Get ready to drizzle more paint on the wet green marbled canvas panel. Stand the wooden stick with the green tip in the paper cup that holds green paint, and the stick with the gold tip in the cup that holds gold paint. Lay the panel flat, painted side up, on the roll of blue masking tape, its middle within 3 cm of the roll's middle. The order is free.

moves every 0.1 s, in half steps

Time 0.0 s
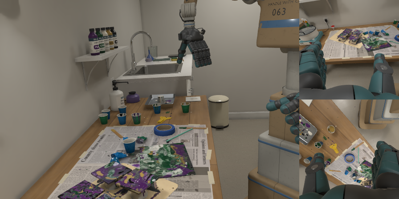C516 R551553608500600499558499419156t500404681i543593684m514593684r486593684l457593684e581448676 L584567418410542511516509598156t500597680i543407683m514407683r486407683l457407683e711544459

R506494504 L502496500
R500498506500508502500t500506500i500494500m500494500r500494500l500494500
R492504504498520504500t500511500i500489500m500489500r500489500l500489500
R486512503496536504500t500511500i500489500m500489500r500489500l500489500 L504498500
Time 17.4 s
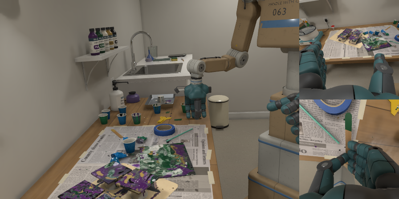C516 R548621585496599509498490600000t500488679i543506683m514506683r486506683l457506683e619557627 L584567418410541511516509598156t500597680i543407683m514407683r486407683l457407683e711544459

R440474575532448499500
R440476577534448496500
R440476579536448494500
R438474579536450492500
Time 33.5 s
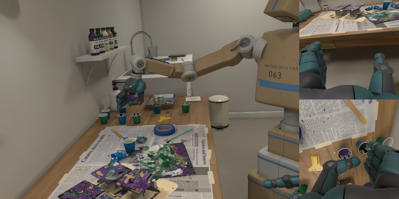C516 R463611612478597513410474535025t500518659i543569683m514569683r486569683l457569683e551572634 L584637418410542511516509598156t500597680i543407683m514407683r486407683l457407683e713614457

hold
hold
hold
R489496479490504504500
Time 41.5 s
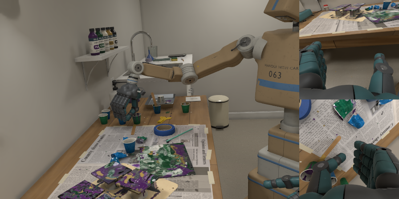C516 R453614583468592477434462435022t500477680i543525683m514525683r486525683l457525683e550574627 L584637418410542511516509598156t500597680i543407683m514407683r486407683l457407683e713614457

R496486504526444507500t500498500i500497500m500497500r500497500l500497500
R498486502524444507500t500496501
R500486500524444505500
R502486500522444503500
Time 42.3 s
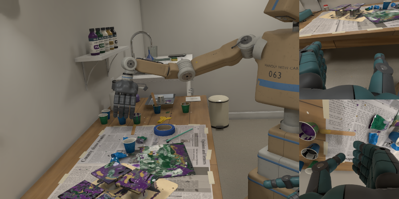C516 R452610583479597487513489401022t500474680i543523683m514523683r486523683l457523683e544566615 L584637418410542511516509598156t500597680i543407683m514407683r486407683l457407683e713614457

R510484496518442499500
R510484496516442499500
R512482497514442499500
R514482497514440497500
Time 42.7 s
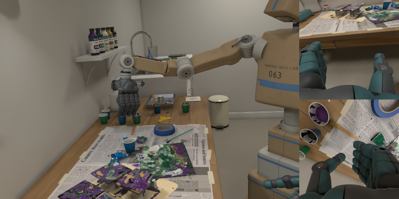C516 R454607582485598491555501416022t500474680i543522683m514522683r486522683l457522683e543561609 L584637418410542511516509598156t500597680i543407683m514407683r486407683l457407683e713614457

R516482495514440497500
R516480493512442497500
R518480495510442494500
R518480495508440492500
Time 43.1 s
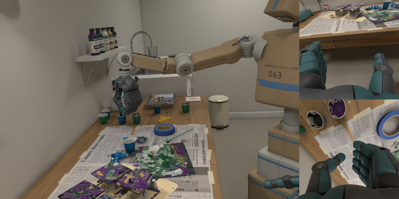C516 R456604581491599495583504445022t500474680i543522683m514522683r486522683l457522683e541556604 L584637418410542511516509598156t500597680i543407683m514407683r486407683l457407683e713614457

R520480493508440492500
R520482493506444494500
R520484495504454494500
R518486497504464494500
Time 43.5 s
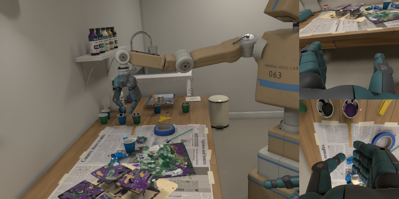C516 R459601580499600498599501487022t500474680i543523683m514523683r486523683l457523683e540550599 L584637418410542511516509598156t500597680i543407683m514407683r486407683l457407683e713614457

R516486497502474496500
R516490499502484498500
hold
hold
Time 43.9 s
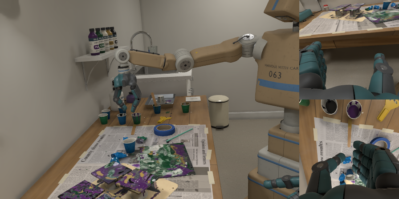C516 R460600579501600500600499498022t500474680i543522683m514522683r486522683l457522683e540549597 L584637418410542511516509598156t500597680i543407683m514407683r486407683l457407683e713614457

hold
hold
hold
hold
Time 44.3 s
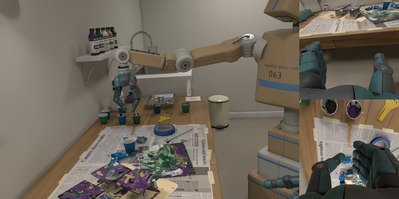C516 R460600579501600500600499497022t500474680i543523683m514522683r486523683l457522683e540549597 L584637418410542511516509598156t500597680i543407683m514407683r486407683l457407683e713614457

R510496500
R512496501
hold
hold
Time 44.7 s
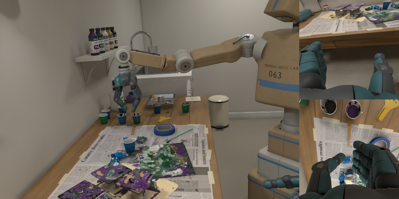C516 R461600579501600500600499497022t500474680i543522683m514522683r486522683l457522683e540550598 L584637418410542511516509598156t500597680i543407683m514407683r486407683l457407683e713614457

hold
hold
R506506502e499498488 L502506500e488510499
R506524502e496518490 L502524500e490526498
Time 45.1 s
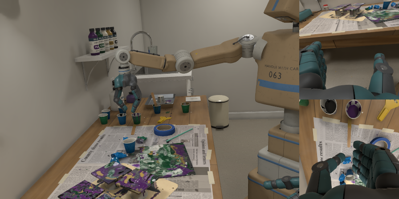C516 R461601579500600500600500497022t500474680i543522683m514522683r486522683l457522683e540551598 L584638418410542511516509598156t500597680i543407683m514407683r486407683l457407683e713614457

R508542500e496538492 L502540502e490540498
R508548500e496546494 L502548500e490544500
R506542500e496542494 L502544500500500500500e490542500
R506536502e494538492 L504538500e492540496
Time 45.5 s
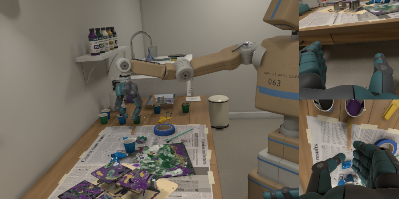C516 R461613579501600500600499497022t500474680i543522683m514522683r486523683l457523683e540562599 L584650418410542511516508598156t500597680i543407683m514407683r486407683l457407683e713623458

R506532502e494538494 L502532500e492540494
R506526500e494536494 L502526500e494538492
R506512500e494524492 L500512500e494530490
hold
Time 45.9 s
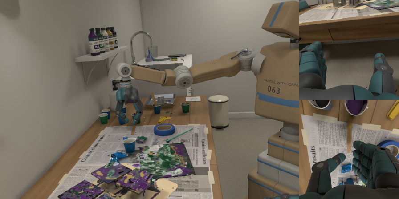C516 R461618579500600500600500497022t500474680i543523683m514523683r486523683l457523683e539572601 L584655418410542511516509598156t500597680i543407683m514407683r486407683l457407683e714631456

hold
hold
hold
hold
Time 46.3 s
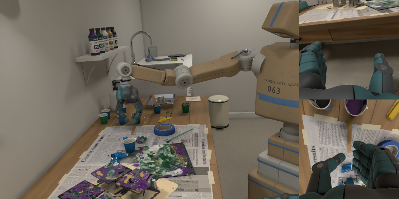C516 R461618579501600500600499497022t500474680i543523683m514523683r486523683l457523683e539572601 L584655418410542511516509598156t500597680i543407683m514407683r486407683l457407683e714631456

R508524498500502500500t500501500
R510550498t500504499i500498500m500498500r500498500l500498500
R510554498500502500500t500502500
R508540498500502502500t500503500
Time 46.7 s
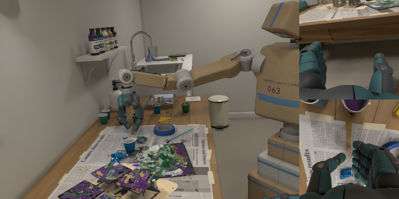C516 R462627579501600500600499496019t500476680i543521683m514521683r486521683l457521683e540577601 L584655418410542511516509598156t500597680i543407683m514407683r486407683l457407683e714631456

R508528498500502502500t500507498i500497499m500497499r500497499l500497499
R506518500t500501500i500499500m500499500r500499500l500499500
R504506500t500504499i500498500m500498500r500498500l500498500
Rt500499500i500501500m500501500r500501500l500501500
